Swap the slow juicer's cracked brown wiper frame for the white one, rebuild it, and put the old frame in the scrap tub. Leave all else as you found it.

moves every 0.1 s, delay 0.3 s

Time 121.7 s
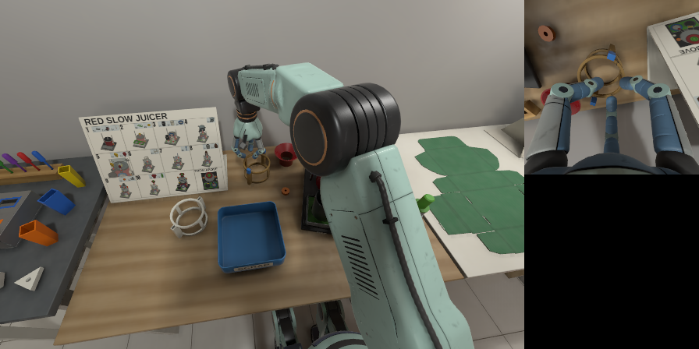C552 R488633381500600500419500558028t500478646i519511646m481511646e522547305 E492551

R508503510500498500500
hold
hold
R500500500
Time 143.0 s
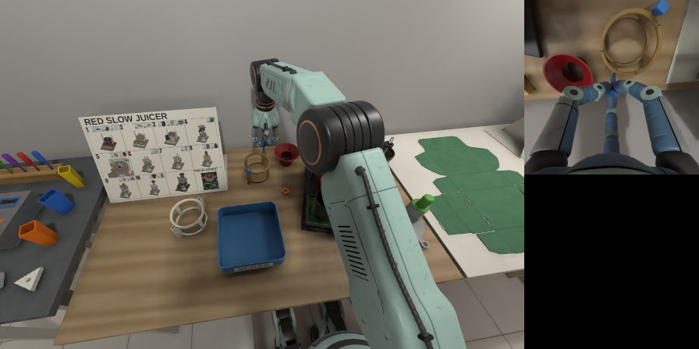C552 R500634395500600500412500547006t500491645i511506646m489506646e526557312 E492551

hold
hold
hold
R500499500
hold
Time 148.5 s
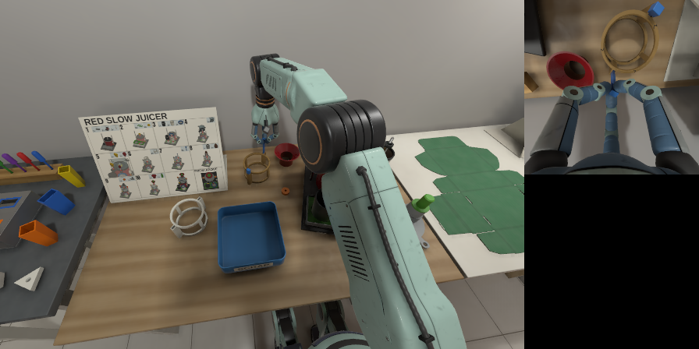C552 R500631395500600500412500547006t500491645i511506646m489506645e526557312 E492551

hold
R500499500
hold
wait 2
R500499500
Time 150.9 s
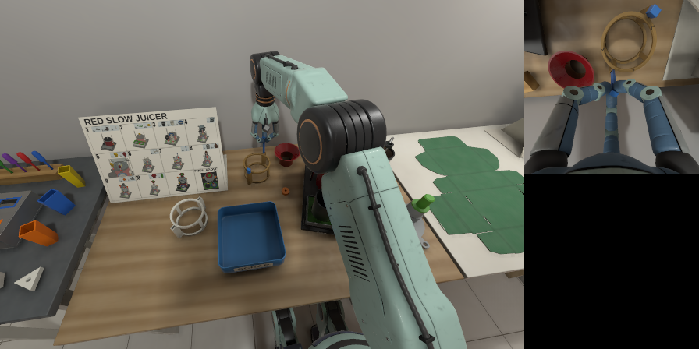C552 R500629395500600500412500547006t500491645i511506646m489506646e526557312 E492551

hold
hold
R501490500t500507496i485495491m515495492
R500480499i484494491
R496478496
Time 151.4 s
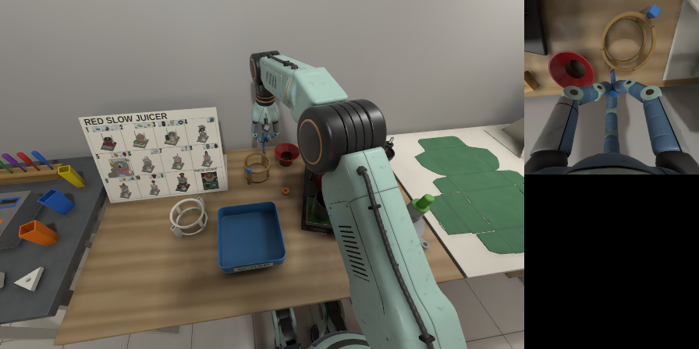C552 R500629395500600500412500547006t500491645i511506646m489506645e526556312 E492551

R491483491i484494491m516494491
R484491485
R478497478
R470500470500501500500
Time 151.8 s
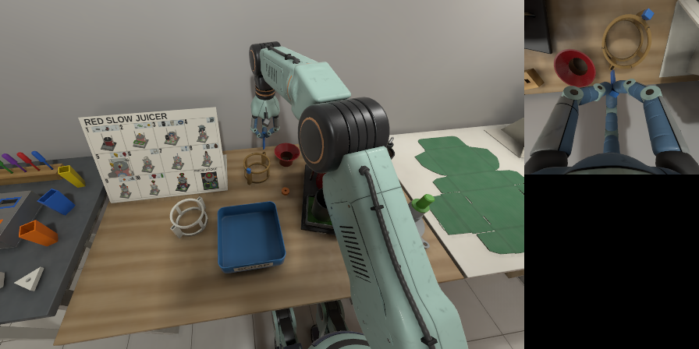C552 R499623394500600500412500547005t500492644i510506645m489506645e526555311 E492551

R463500464
R461500462499501500500
R460501461
R461502462500501501500
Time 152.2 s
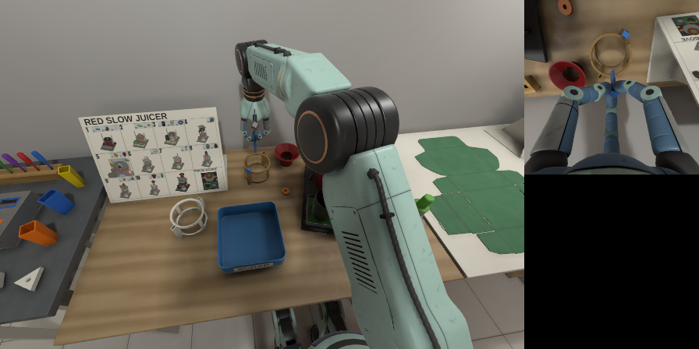C552 R490620385500600501412500548005t500492644i510506645m490506645e523547304 E492551

R461502462
R461503462499501500500
R460505462499502500500
R462507463
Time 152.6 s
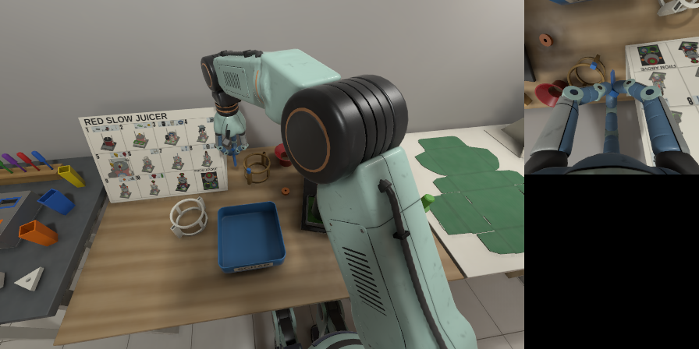C552 R472621368500600501413500549005t500492644i510506645m490506645e518540295 E492551

R464507464
R472506472
R481505481
R491503491
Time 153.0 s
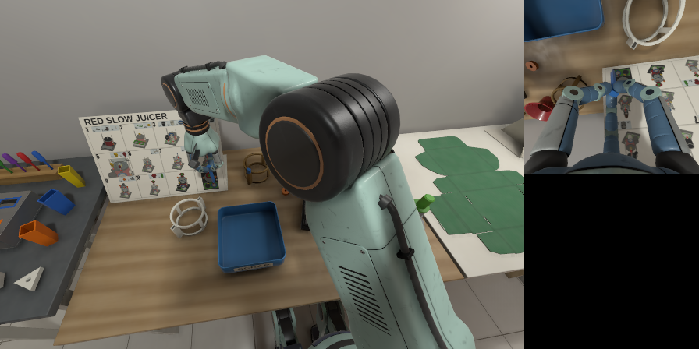C552 R455623351500600500414500551005t500492644i510506645m490506645e511537289 E492551

hold
R500500500500501501500
hold
hold
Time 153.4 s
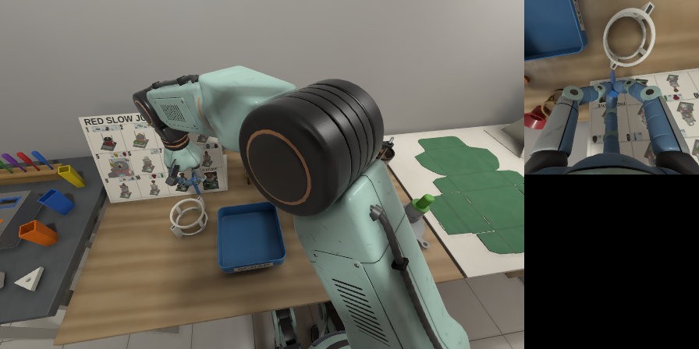C552 R446625343500600500414500551005t500492644i510506645m490506645e508537286 E492551

R499505499
R498509498
R498509498
R499506499
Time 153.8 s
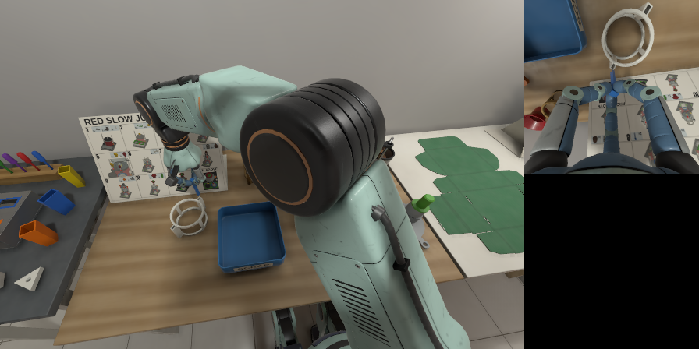C552 R446625342499600500414499552005t500492644i510506645m490506645e508537286 E492551

R500505500500499500500
R500505500
R500505500
R500505500
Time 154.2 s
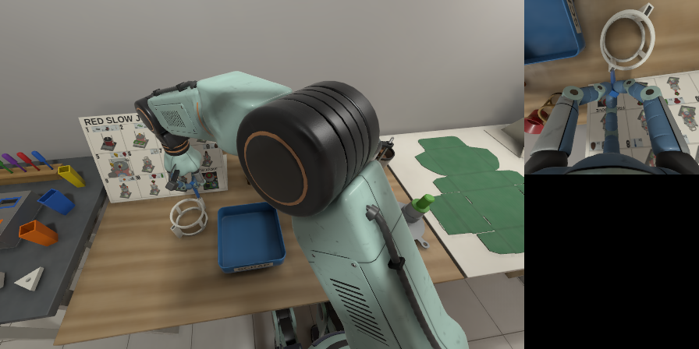C552 R446628342499600500414499552005t500492644i510506645m490506645e507538286 E492551

hold
hold
hold
R500508500
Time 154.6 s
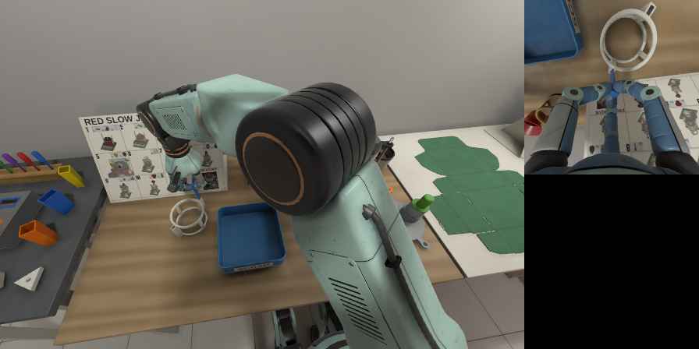C552 R446630342499600500414499551005t500492644i510506645m490506645e507538287 E492551

R500515500
R500520500
R500521500
R500521500m517495491
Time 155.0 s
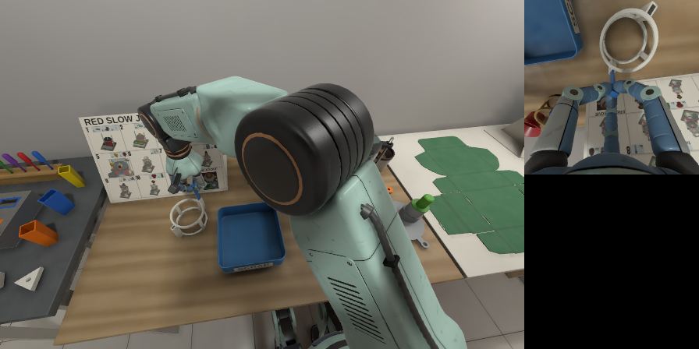C552 R446632342499600500414499551005t500492644i510506645m490506645e506539287 E492551

R500520500
R500517500
R500514500
R499511500
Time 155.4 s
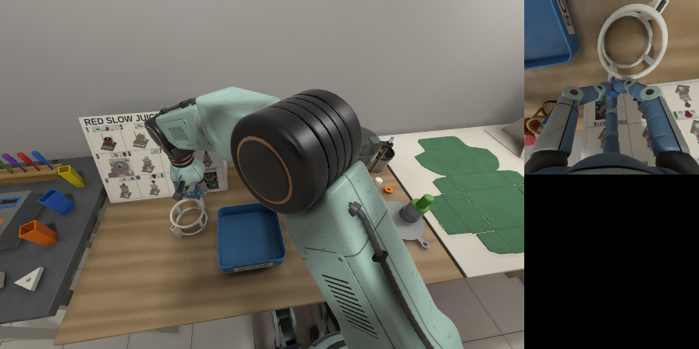C552 R446640342499600500414499551005t500492644i510506645m490506645e505541289 E492551

R499509500
hold
hold
hold
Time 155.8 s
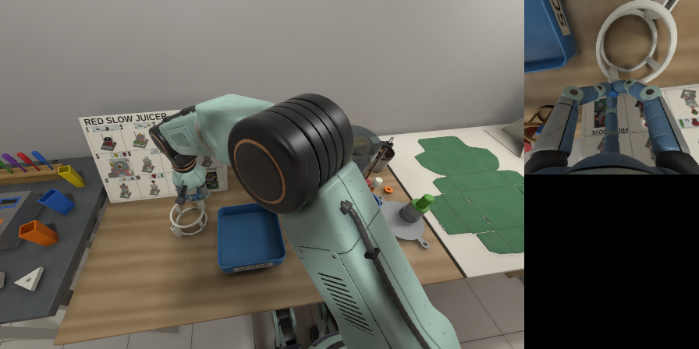C552 R446644342499600500414499551005t500492644i510506645m490506645e504543290 E492551

R500504500
R500505500
hold
hold
R499502500t500503499i491497496m508497496
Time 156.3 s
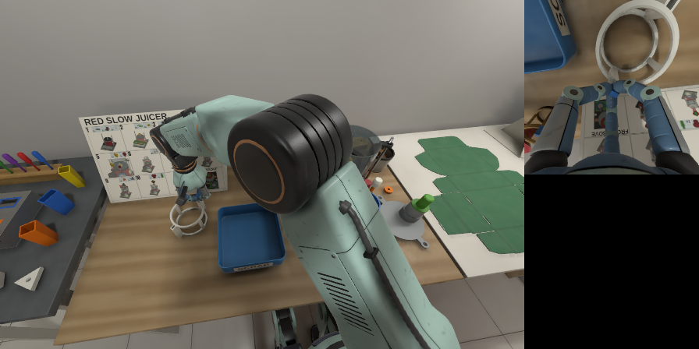C552 R446645342499600500414499551005t500492644i510506645m490506645e504543290 E492551

R499500500t500501500i499500500m501500500
Rt500498500i502501500m498501500
Rt500496500i503502500m497502500
Rt500490500i507504500m493504500
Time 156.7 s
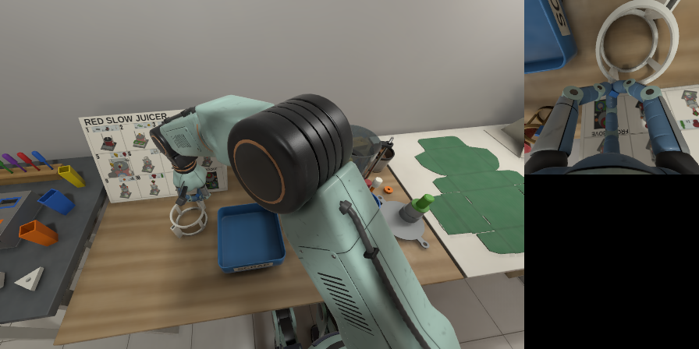C552 R446645342499600500414499551006t500491645i511506645m490506645e504543290 E492551

Rt500489501i508505501m492505501
Ri505504501m495503501
R500497500t500496501i502502501
R500487500
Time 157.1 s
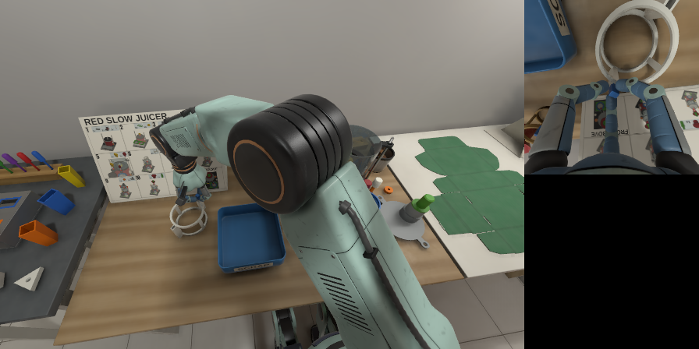C552 R446645342500600500414500551017t500485645i515508645m485508645e504543290 E492551

R502480500
R506480501
R513485503
R523493506
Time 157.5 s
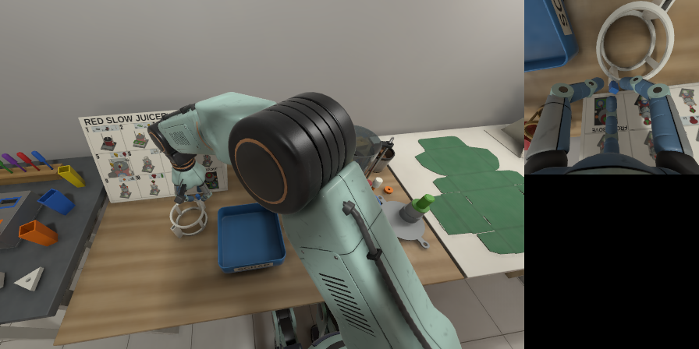C552 R446641342500600500414500551027t500479646i519511647m481511646e504542289 E492551

R533499510
R542501516500499499500
R547502521500498499500
R547502528500498500500
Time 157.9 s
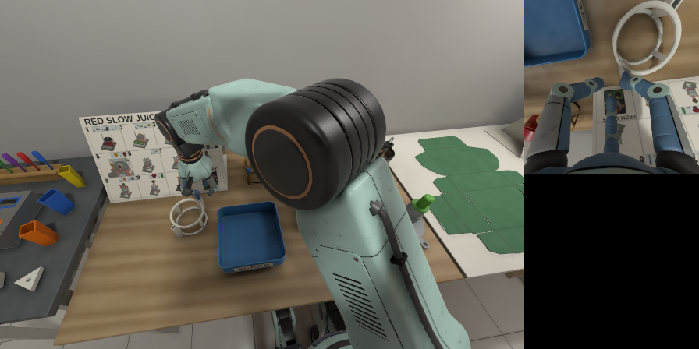C552 R454636344499600500414499551027t500478646i519511647m481511646e509538288 E492551

R543502532500498500500
R538502537
R531502537500499499500
R523502530
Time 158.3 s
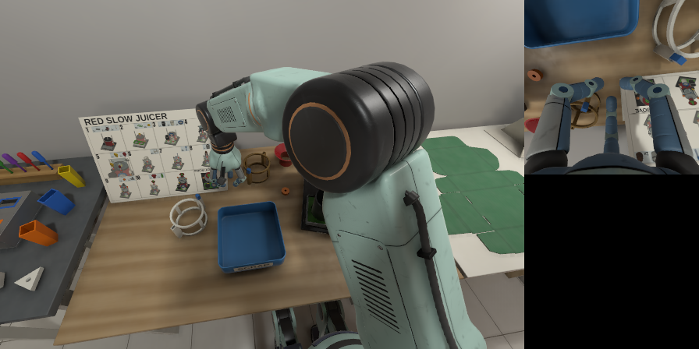C552 R473637354499600500413499549027t500478646i519511647m481511646e518535290 E492551

R514500520
R506500508
R501500502
hold
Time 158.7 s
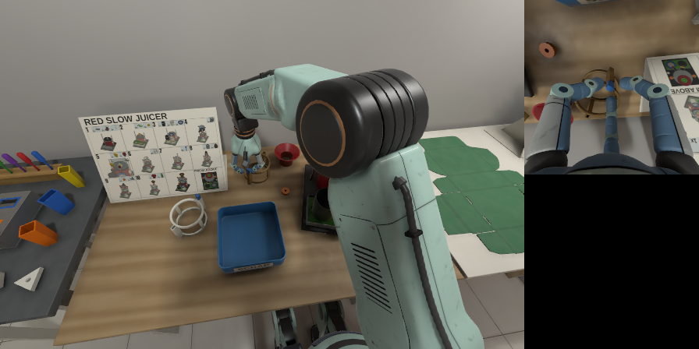C552 R486638368500600499412500547027t500478646i519511647m481511646e522539297 E492551

hold
R500507500
R500514501
R500516501
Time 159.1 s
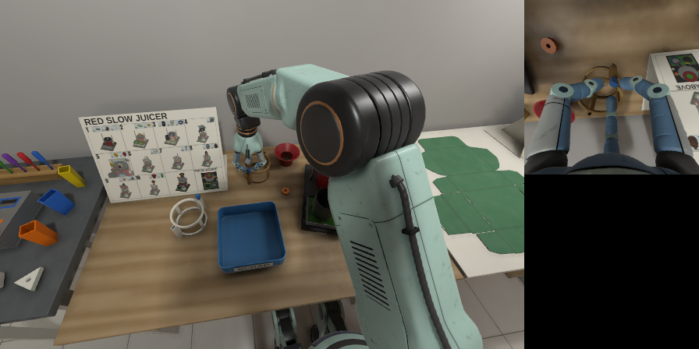C552 R486638369500600500412500547027t500478646i519511647m481511646e523540298 E492551

R499513500
R499507500
R500502500
hold
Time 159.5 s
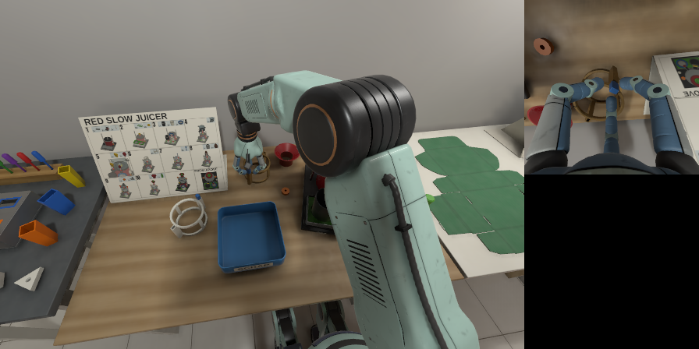C552 R486643369500600500412500547027t500478646i519511647m481511646e522542299 E492551

Rt500504500i496497500m504498500
hold
Rt500504500i496497500
Rt500504500i495498500m504498500
Rt500504500i495498500m504498500
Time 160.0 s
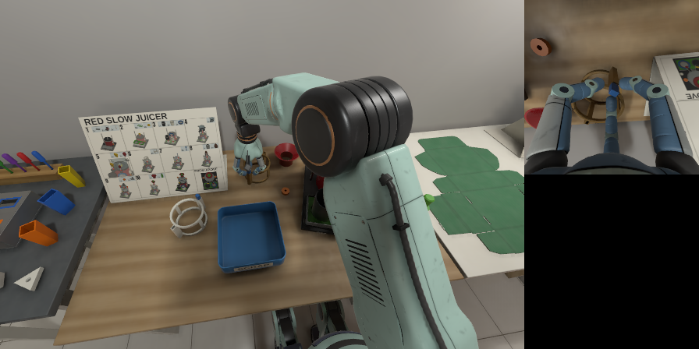C552 R486644369500600500412500547024t500480646i517510647m483510646e522542300 E492551

Rt500504500i495498500m504498500
Rt500504500i496497500m504498500
Rt500504501i499499500m501500500
Rt500501499i496498497m503498498
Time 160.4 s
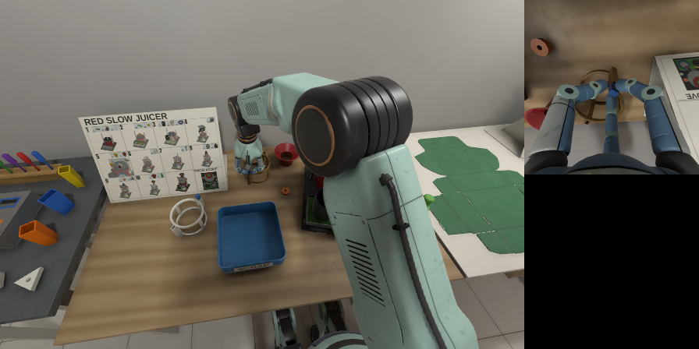C552 R486644369500600500412500547013t500485646i512507647m487508646e522542300 E492551

Rt500503498i492496495m507496496
Rt500505496i488494493m511494494
hold
hold
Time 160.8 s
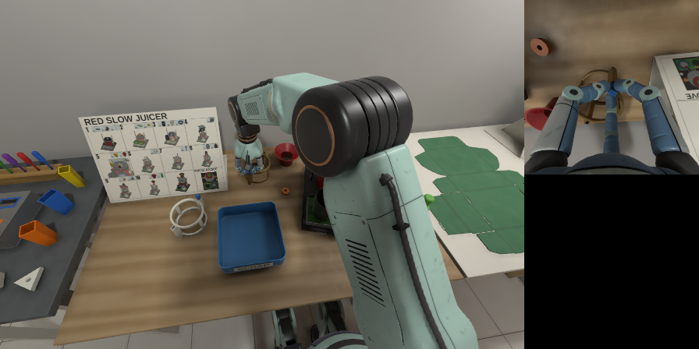C552 R486644369500600500412500547009t500489646i511506647m488506646e522542300 E492551

hold
hold
hold
hold
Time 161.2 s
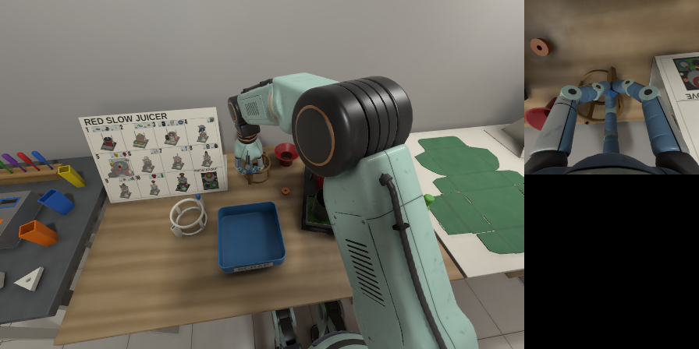C552 R486644369500600500412500547007t500489645i510504646m489505646e522542300 E492551

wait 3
R500499500
hold
R500499500
hold
R500499500
Rm511497495
hold
hold
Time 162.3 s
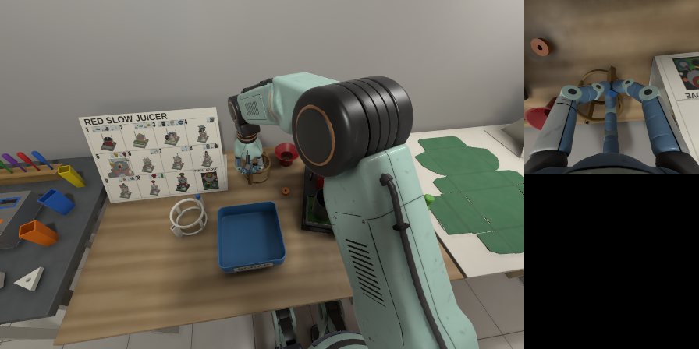C552 R486644369500600500412500547007t500489645i510504646m489505646e522542300 E492551

R500499500
hold
hold
R500499500
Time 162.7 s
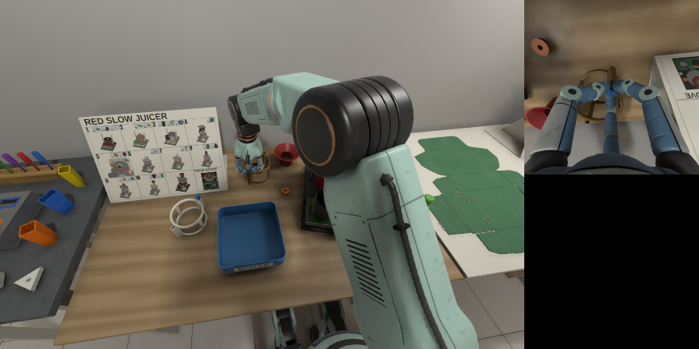C552 R486644369500600500412500547007t500489645i510504646m489505646e522542300 E492551

hold
hold
hold
R500499500
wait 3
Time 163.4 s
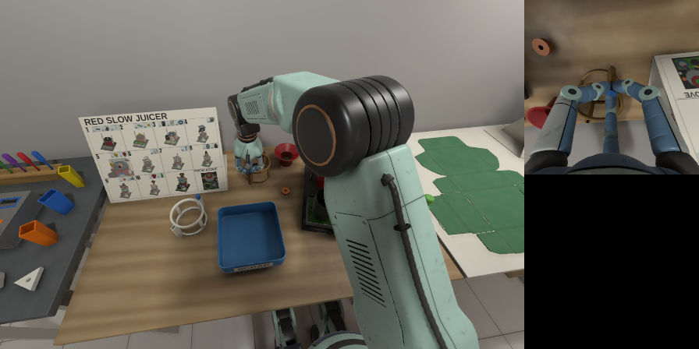C552 R486643369500600500412500547007t500489645i510504646m489505646e522542300 E492551

R500499500
hold
hold
R500499500
hold
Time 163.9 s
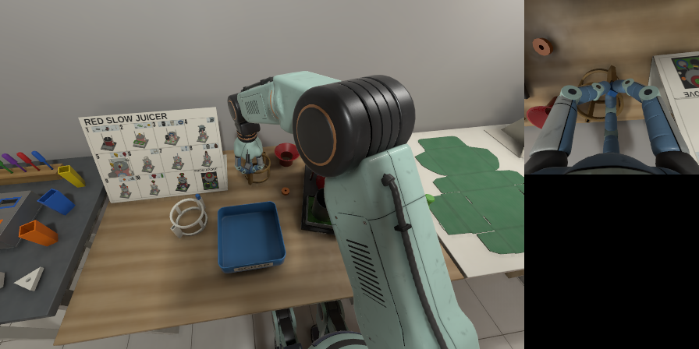C552 R486643369500600500412500547007t500489645i510504646m489505646e522542300 E492551

hold
hold
R500499500t500504498i489497494m511497494
hold
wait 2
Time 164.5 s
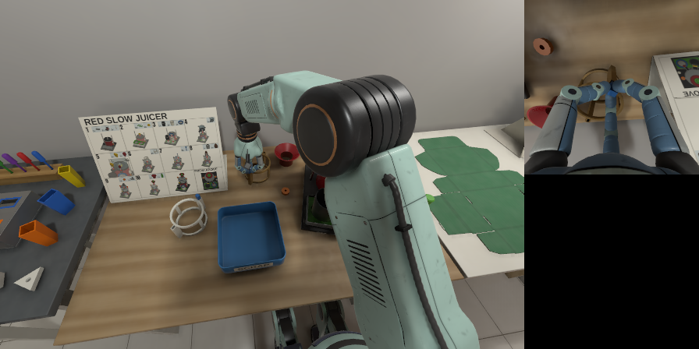C552 R486643369500600500412500547007t500489645i510504646m489505646e522542299 E492551

R500499500
hold
hold
hold
R500499500
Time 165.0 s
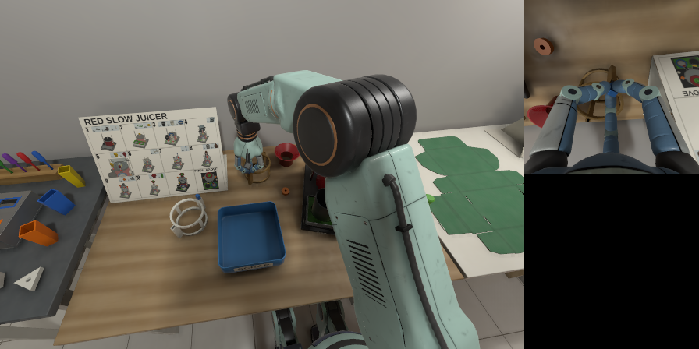C552 R486642369500600500412500547006t500489645i510505646m489505645e522542299 E492551

hold
Rt500503498
hold
R500499500
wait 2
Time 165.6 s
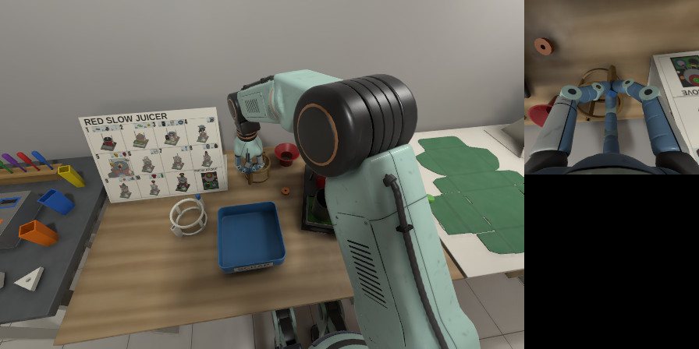C552 R486642369500600500412500547007t500489645i510505646m489505645e522542299 E492551

R500499500
hold
hold
hold
R500499500
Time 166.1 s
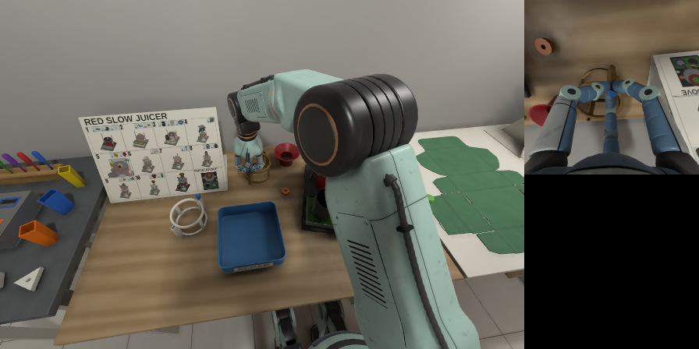C552 R486641369500600500412500547007t500489645i510504646m489505645e522541299 E492551

hold
hold
Rt500503499
hold
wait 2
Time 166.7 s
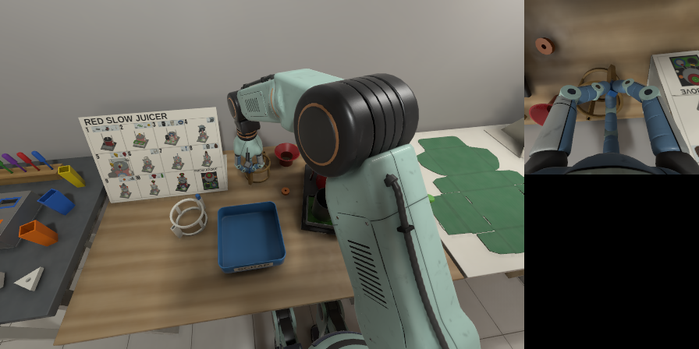C552 R486641369500600500412500547007t500489645i510504646m489505645e522541299 E492551

Ri488497494
hold
R500499500
hold
R500499500
hold
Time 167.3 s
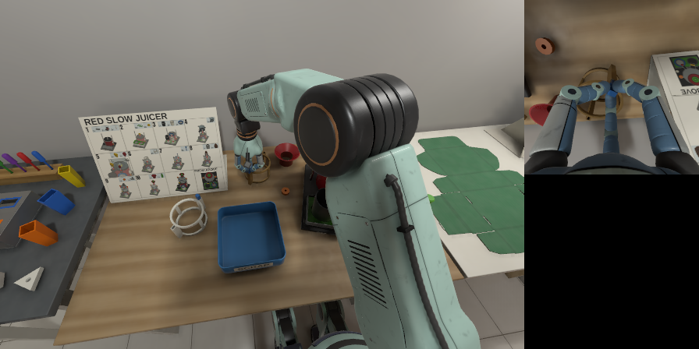C552 R486641369500600500412500547007t500489645i510504646m489505645e522541299 E492551

R500499500
hold
hold
hold
R500499500
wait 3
